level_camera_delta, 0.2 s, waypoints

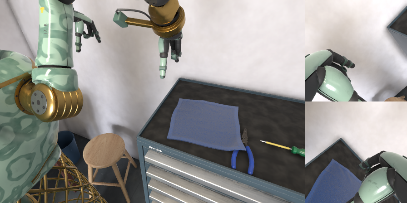R 38 187 403, 0 100 0, 44 0 90, 61, tips 13 -11 103, 13 89 104, 5 37 63. L -221 177 576, 0 100 0, -44 0 -90, 60, tips 13 11 103, 13 -89 104, 5 -36 63. Camera 1416, -3 59 80, 100 4 0

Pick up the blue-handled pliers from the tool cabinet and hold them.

R526516501502512501501t500500500i501500500m500500499 L500500500500500500501t500500500i501500500m500500499
